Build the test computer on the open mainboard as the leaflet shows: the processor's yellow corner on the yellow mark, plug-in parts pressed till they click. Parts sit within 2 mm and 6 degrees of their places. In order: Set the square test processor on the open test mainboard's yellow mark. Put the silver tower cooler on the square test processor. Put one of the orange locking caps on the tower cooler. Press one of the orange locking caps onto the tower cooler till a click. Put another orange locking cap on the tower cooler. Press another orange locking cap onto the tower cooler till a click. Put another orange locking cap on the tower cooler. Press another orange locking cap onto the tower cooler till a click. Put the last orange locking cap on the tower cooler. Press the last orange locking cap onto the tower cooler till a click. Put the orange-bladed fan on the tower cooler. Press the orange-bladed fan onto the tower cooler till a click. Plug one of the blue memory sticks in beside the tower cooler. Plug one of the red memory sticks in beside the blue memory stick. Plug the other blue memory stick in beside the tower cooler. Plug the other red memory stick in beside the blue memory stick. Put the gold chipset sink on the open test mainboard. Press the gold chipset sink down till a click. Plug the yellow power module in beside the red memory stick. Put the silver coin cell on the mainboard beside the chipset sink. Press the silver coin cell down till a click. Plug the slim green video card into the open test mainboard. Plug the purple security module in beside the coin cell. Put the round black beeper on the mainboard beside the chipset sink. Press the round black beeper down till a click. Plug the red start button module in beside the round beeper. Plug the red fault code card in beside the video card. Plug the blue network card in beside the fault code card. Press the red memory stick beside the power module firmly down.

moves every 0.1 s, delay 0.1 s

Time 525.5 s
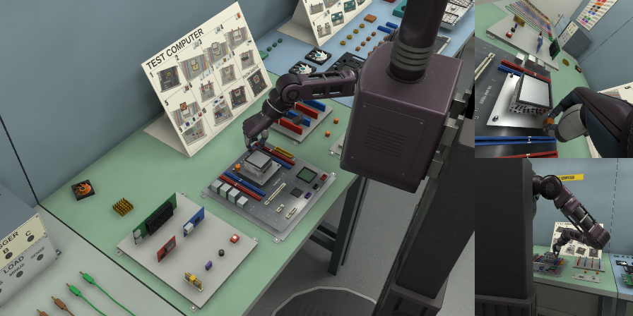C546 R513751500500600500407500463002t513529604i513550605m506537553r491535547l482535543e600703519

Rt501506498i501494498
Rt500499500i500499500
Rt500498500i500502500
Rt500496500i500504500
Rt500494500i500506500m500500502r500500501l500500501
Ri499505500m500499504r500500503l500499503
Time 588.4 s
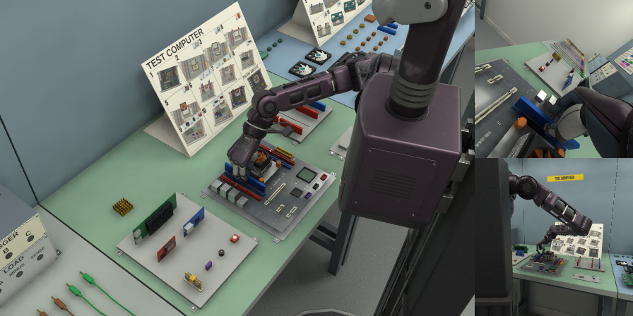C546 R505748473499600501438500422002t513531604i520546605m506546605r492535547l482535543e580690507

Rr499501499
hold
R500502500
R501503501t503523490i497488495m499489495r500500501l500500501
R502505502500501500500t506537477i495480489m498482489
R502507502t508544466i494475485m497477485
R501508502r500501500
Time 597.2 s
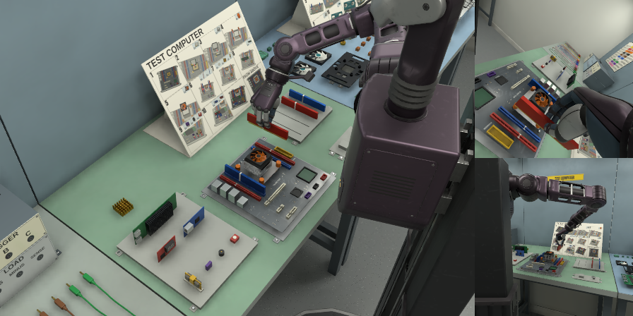C546 R521729504501600500439500421003t513531604i520546605m506546605r492534548l482534544e591659517

R467506441
R470516446
R476527455r499501500
R485533470
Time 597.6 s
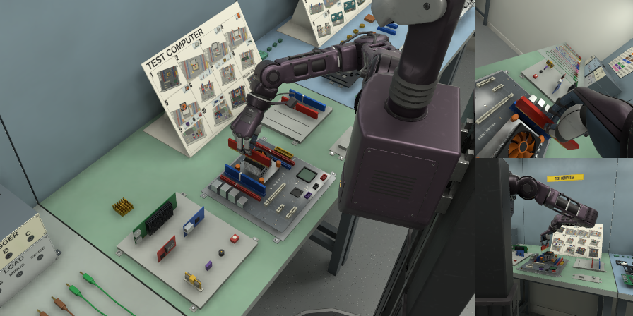C546 R506732478501600500439500421003t513531604i520546605m506546605r492535547l482535543e582683512

R493533484
R498524494
R500511499501500500500
R501502499
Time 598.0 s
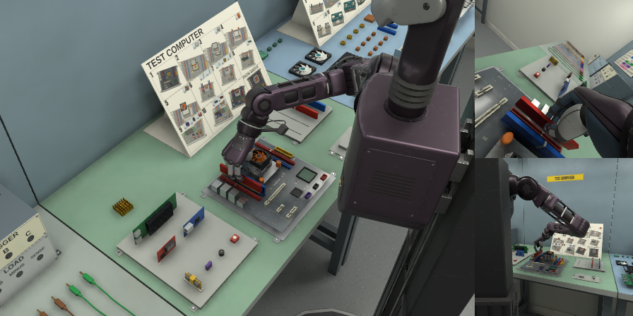C546 R502744470501600499439500421003t513531604i520546605m506546605r491536547l482535543e577694506

hold
hold
R500501499501501501500
R500502500
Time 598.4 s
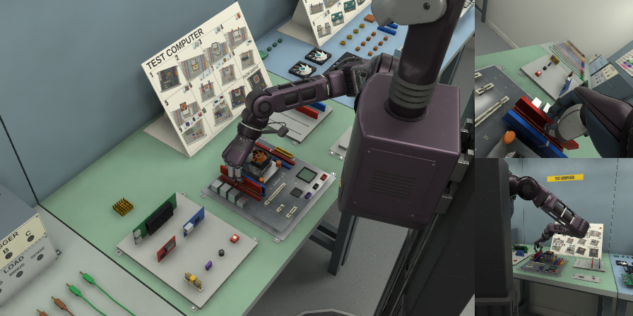C546 R502746470501600500439501421003t513531604i520546605m506546605r491536547l482535543e577694506

R500504500501500501500
R500504499
R500504498
R500504499
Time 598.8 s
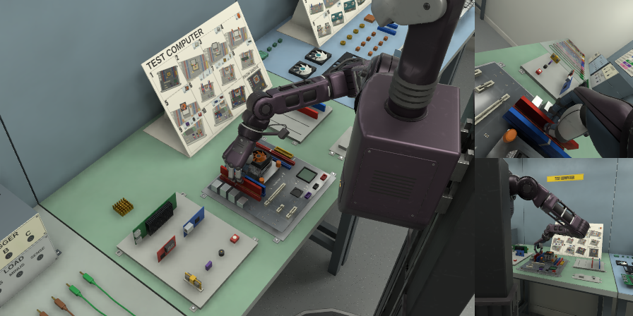C546 R502747470499600501438501421003t513531604i520546605m506546605r491536547l482535543e578694505

R500504499
R500504499
hold
R500503499
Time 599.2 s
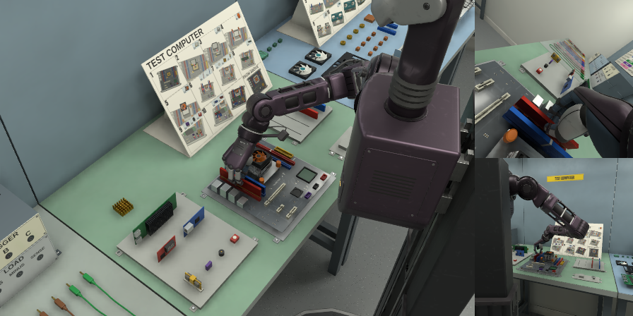C546 R502748470499600501438500421002t512531604i520546605m506546605r491536547l482535543e578695505

hold
hold
Ri499496499
R501503500t503523490i498490496m499489494r500500501l500499501
R502505501t506537477i495482491m498481489
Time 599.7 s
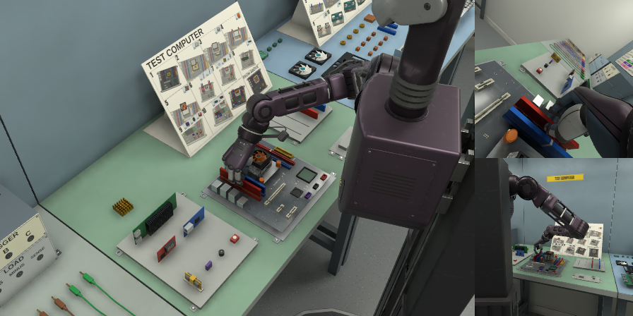C546 R502749470499600501438500421002t512531604i520546605m506546605r491536547l482535543e578695505

R503507502501501500500t509544466i494477486m497477484
R502508501r500500499
R502509501m497477484l500501499
R501511502
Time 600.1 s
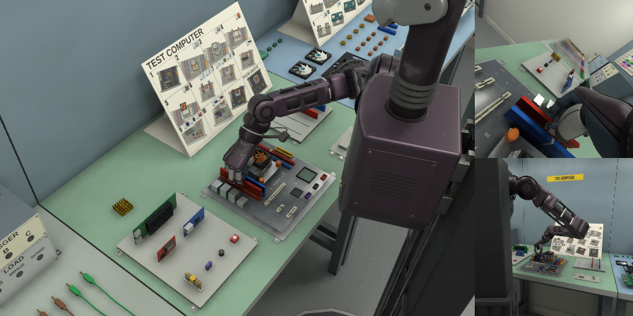C546 R502749470498600502438500422000t512532603i521545605m505545604r491536548l481534544e578695505

R501513502i494476486r500501499
R501513502
R500512502
hold
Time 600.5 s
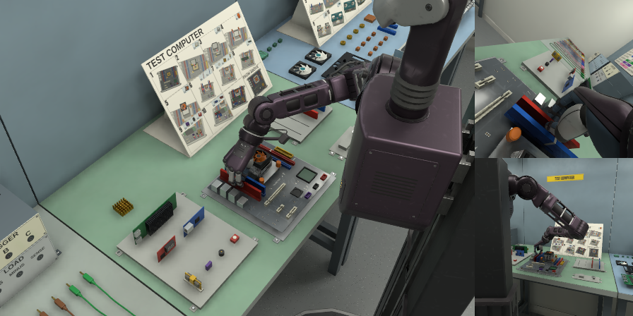C546 R502750470498600501438500422000t512533603i520545605m505545604r491536547l481535543e578695504

R501509501
R501505501
R501502500
R500500500
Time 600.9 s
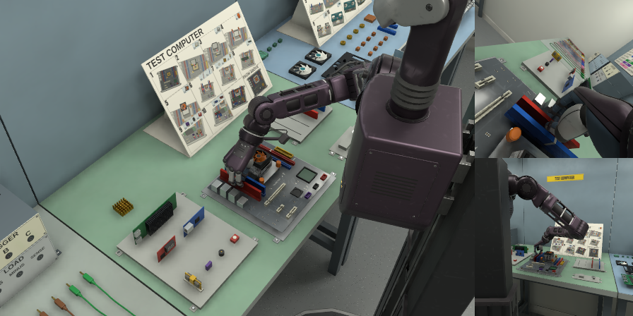C546 R502750470498600502438500422000t512533603i520545605m505545604r491536547l481535543e578695504

R500499500
R500500500500500500500
hold
hold
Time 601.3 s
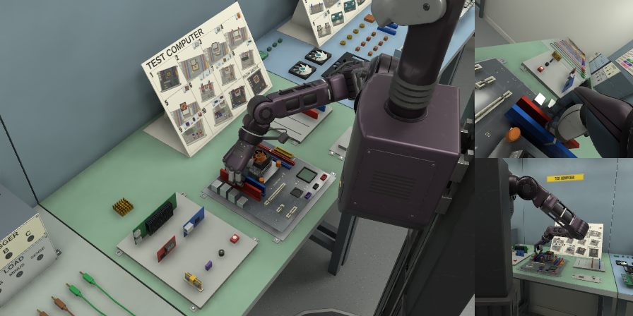C546 R502750470499600502438500422000t512533603i520545605m505546605r491536547l481535543e578695505

R499499498t506536477i495481490m498481489
R499498497t502513495i498493497m499493497
R499497498t500499500i500501500m500501500
R500495499t500498500i500503500m500502500
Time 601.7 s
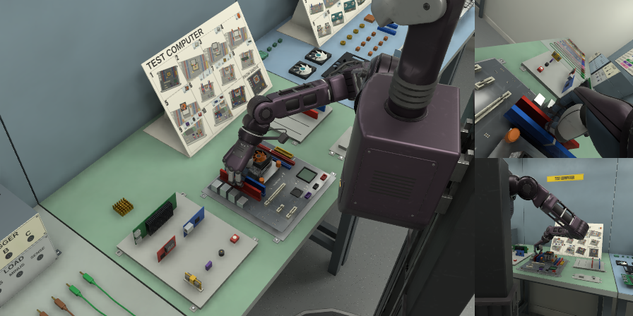C546 R502750470499600501438500422001t512532603i520545605m505546605r491536547l481535543e578695504

R500491499i500502500
R500487500
R502479503500504500500
R506473509500509500500m500501500r500500501l500500501
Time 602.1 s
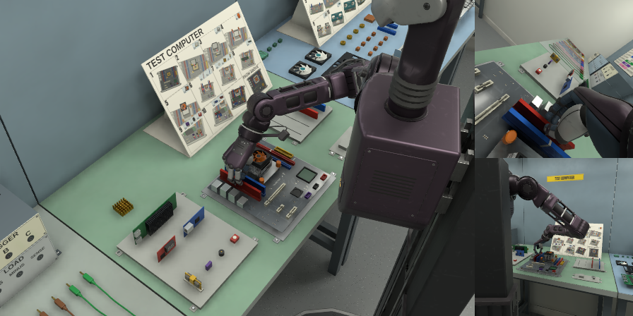C546 R502747470499600502438500422005t512530603i520548605m505548605r491536547l481535543e578694505

R515474523500520500500t500500501i500501500r500498505l501498503
R523480536500530499500r500499504l501498505
R526488542500536500500m500501500r500498505l501497504e538450514
R526495542500538500500r500500503l500499504e532448511
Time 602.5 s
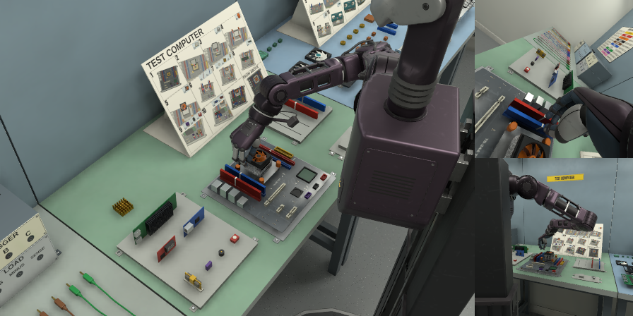C546 R508737479499600502419501441006t512530604i520549605m505549605r491535550l482534545e588681511

R522499536499535500500e526465503
R519500531499533500500r500500502l500501502e529491492
R519501531500534500500
R522501535501537499500l501500501
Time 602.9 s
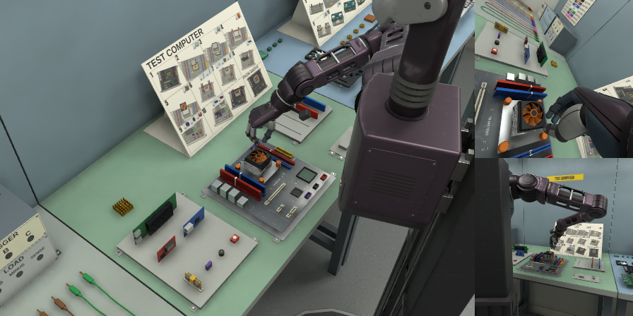C546 R516735493500600501402500482007t512530604i520549605m505549605r491535553l482533549e600668513

R523501536500539499500r500500501
R523501536500540499500r500499501
R521501535500540500500
R521502534500540500500
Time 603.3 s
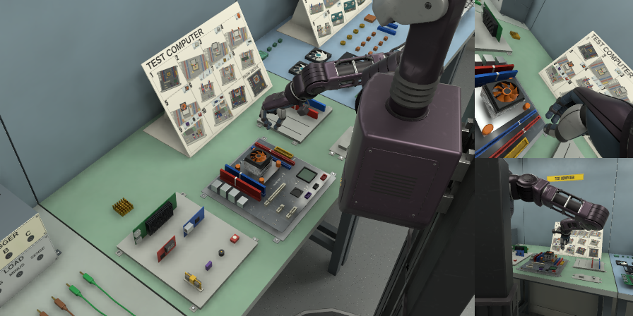C546 R525735507500600501406500533007t512530604i520549605m505549605r492534555l482533550e614680501

R521502534500540499500e501525482
R521502534500540499500e496518490
R521502534500540499500e493506501
R522502535499540499500e492492512
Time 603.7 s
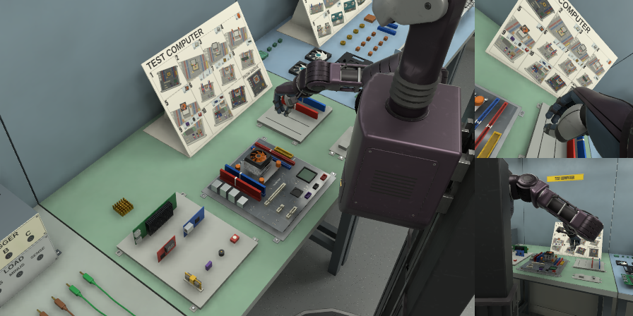C546 R535735524500600501443499582007t512530604i520549605m505549605r492533555l482533550e615689494

R522501536499539500500e490480521
R522501537500539500500e487460533
R524501539500540499500e481448538
R525502541500540499500e475451534
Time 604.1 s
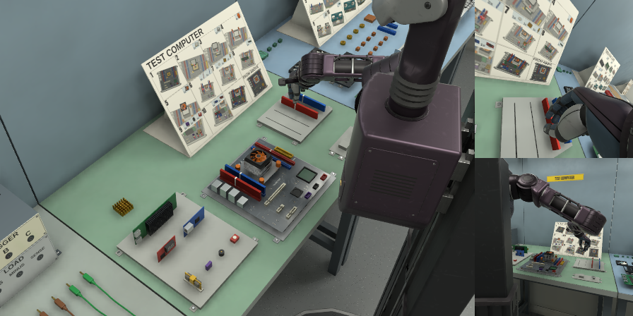C546 R544735539500600500495500600007t512530604i520549605m505549605r492533555l482533550e611681502

R524507541500538500500e471460527
R523514539500535500500
R518520529501527500500
R511522516501518500500e481510504
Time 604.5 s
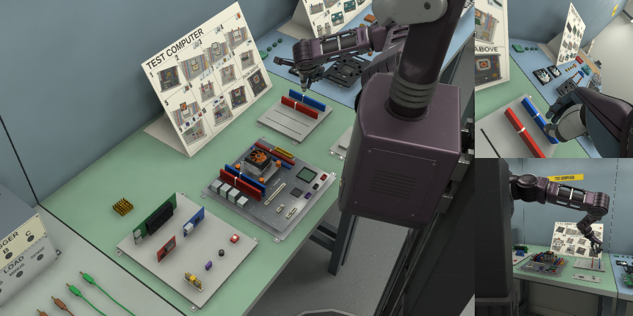C546 R554739556500600499547501588007t512530604i520549605m505549605r492533555l482533550e600664514

R503517504501509500500e491514499
R500509498
R500502497500500499500
R500500498
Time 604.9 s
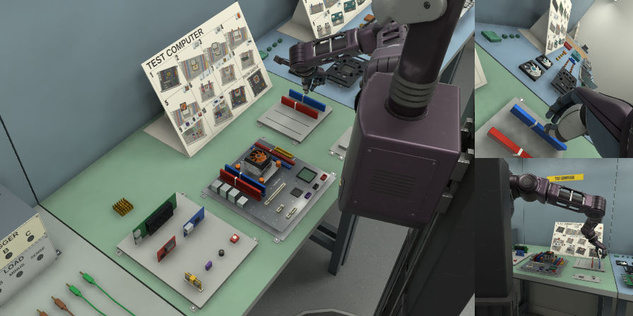C546 R557745561499600500562500578007t512530604i520549605m505549605r492533555l482533550e595668514

hold
hold
R500508499t500493500i500507500m500506500e499507498
R500517499e496513497
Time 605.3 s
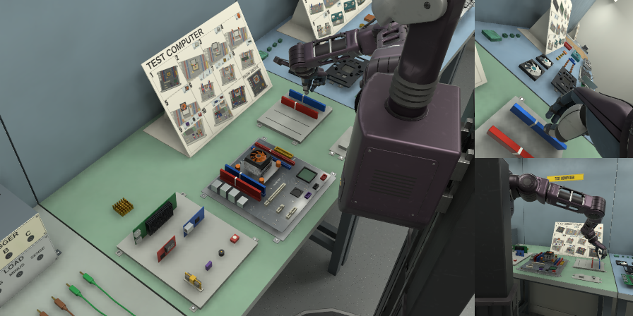C546 R557746561500600500562500579007t512530604i520549605m505549605r492533555l482533550e595668514

R499519500
R499515499i500502500
R499508499m500501500
hold
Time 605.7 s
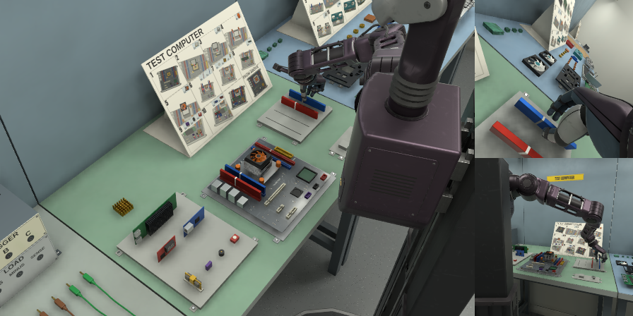C546 R557753561500600500562500579019t512523604i520556605m505555605r492533555l482533550e593674513

hold
hold
Rt500505500i500496500m500495500
hold
Ri500495500m500495500
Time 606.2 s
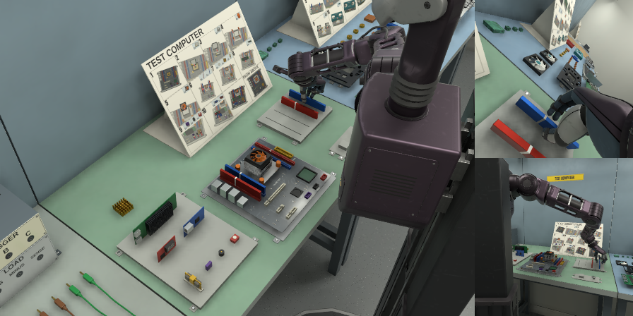C546 R557753561500600500562500579019t512524604i520555605m505555605r492533555l482533550e593675513

Rt500504500i500495500m500495500
Rt500504500i500495500m500495500
Rt500504500i500495500m500495500
Rt500504500i500495500m500495500
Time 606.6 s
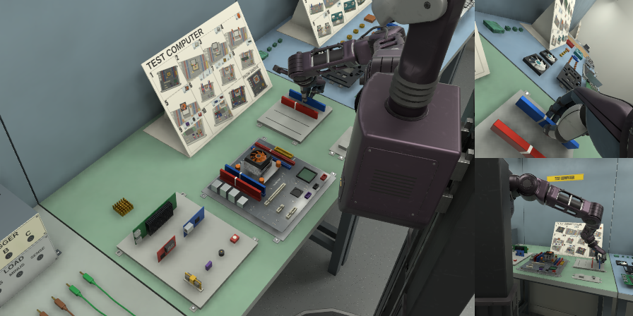C546 R557753561500600500562500579008t513529604i520550605m505549605r492533555l482533550e593675513

Rt500499500i500495500m500500499
Rt501504498i499498499m500498498
Rt501510497i499497498m499496498r500501498l500500498
Rt501515495i498496498m499494498r500500497
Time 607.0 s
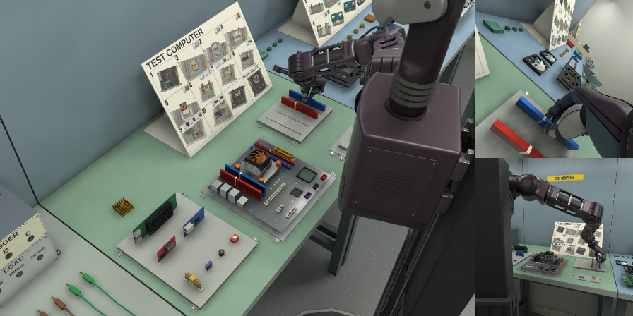C546 R557753561500600500562500579005t513528605i520545606m506546605r492533555l482533550e593675513

Rt501513496i499495498l501500498
Rm500494497r500500498l501500498
R500498499r500500498
R500495499r500500498l500500498e500490503
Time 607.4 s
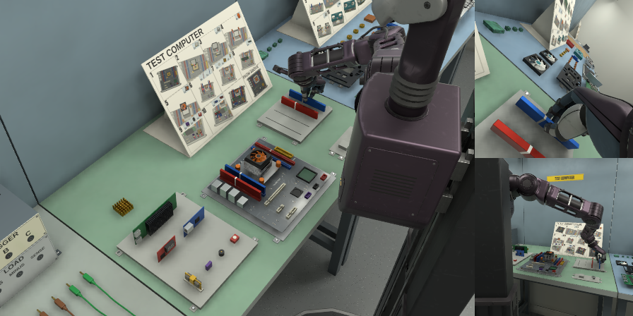C546 R557753561500600500562500579003t512531604i520546605m505546605r492534553l483533548e593675513

R499490498e498484506
R497482500r500500498l500500498
R495472503
R493467505
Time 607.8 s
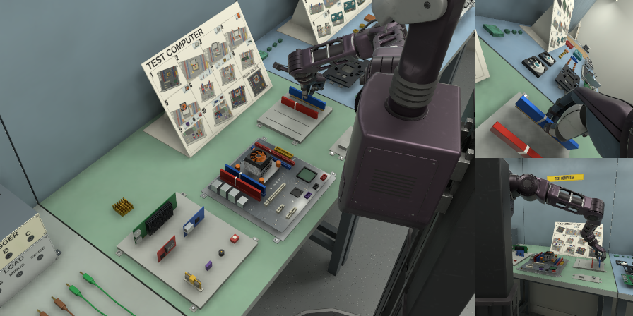C546 R556749561500600500562500579003t513531604i520546605m506546605r492533551l482533546e593670515

R491467506r500501498l500501498
R493476505
R496488503
R499496500
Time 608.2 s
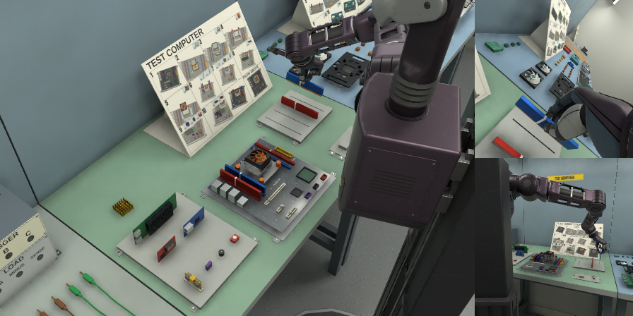C546 R553737564500600500562500579003t513531604i520546605m506546605r492534548l482534544e592661517

hold
Rr500501499l500501500
B500501500
B498508500
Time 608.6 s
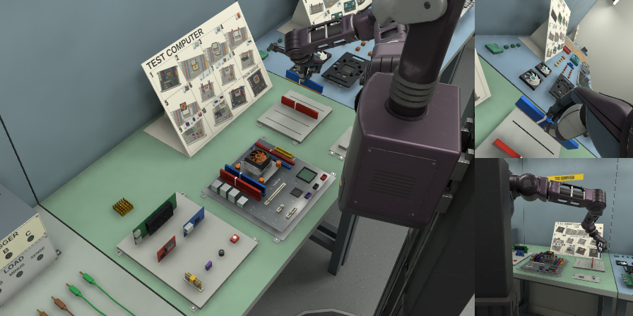C546 R553737564500600500562500579003t513531604i520546605m506546605r492534548l482534543e592660517

B495521500
B493536500
B491548501
B489554501
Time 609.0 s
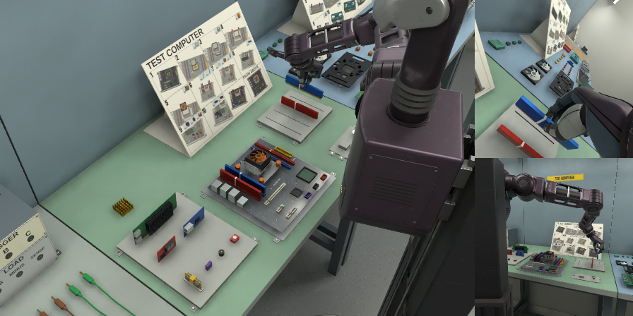C546 R552737556500600500562500579003t513531604i520546605m506546605r492535547l482535543e591660508

R500499498 B488555500
B490550500
B492542501
B494529501
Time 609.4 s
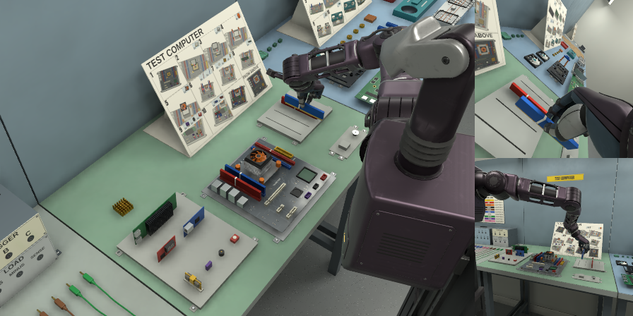C546 R550736531500600500562500579003t513531604i520546605m506546605r492535547l482535543e588660485

B497514500
B501508500
B506516500
B511532500
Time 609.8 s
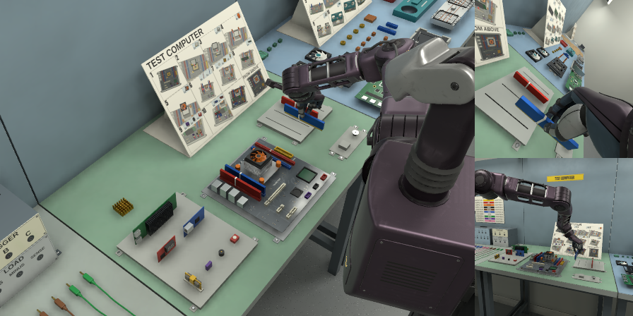C546 R548737522500600500561500579003t513531604i520546605m506546605r492535547l482535543e587661476

B515545500
B517551501
B517549501
B515544501
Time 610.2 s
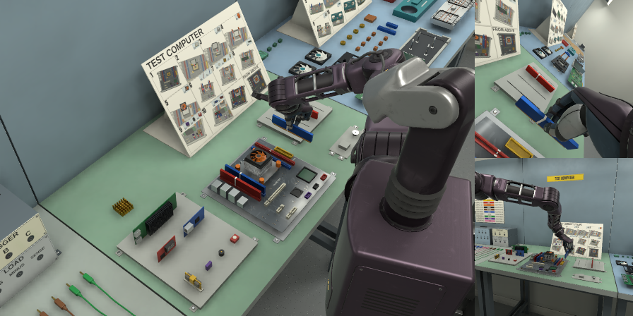C546 R537736507500600501561499579003t513531604i520546605m506546605r492535547l482535543e576660462

B510531500
B505515500
hold
hold
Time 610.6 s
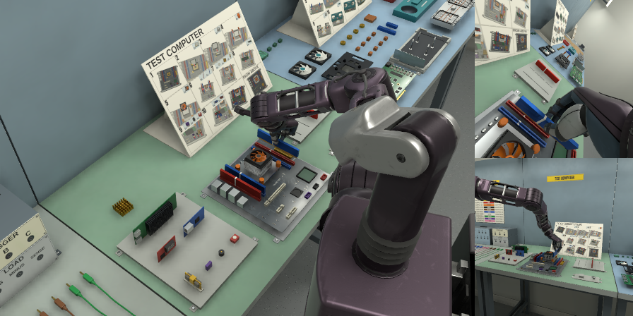C546 R528736495501600500561499579003t513531604i520546605m506546605r492535547l482535543e567661449

Rm499493496r499501499
hold
hold
hold
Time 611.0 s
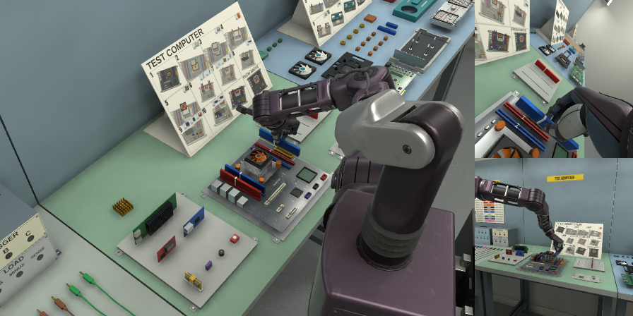C546 R529737497500600500561500579002t513531604i520546605m506546605r492536547l482535543e568660450

hold
hold
hold
hold
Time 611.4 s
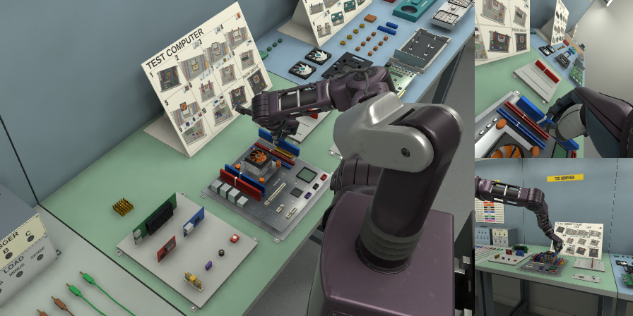C546 R529737496500600500561500579002t513531604i520546605m505546605r491536547l482535543e568660450

R493507502
R487515505500501500500e490534495
R487521504e487530495
R490519502e487518497
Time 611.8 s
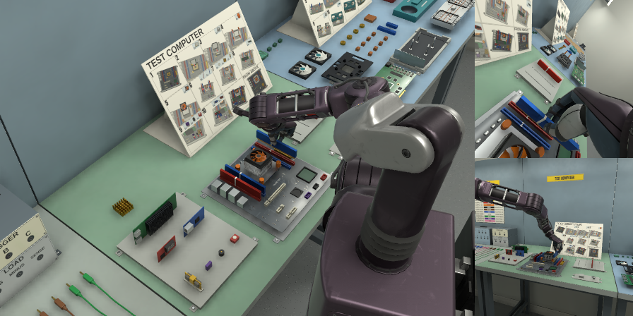C546 R527739497500600500561500579002t513531604i520546605m505546605r491536547l482535543e566667448

R496512500
R499504499
hold
hold
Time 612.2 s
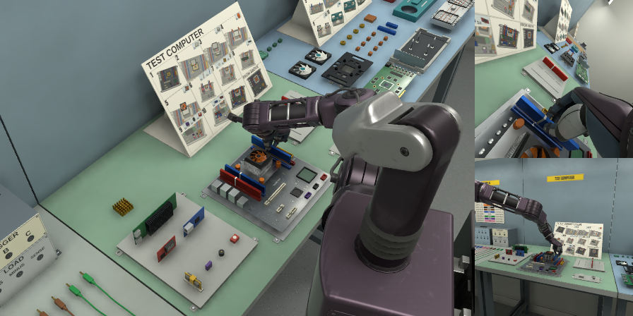C546 R524745498500600500562500579002t513531604i520546605m505546605r491536547l482535543e563672448

hold
R500501499500499500500
R501502500500497500500
R501504500
R501504499
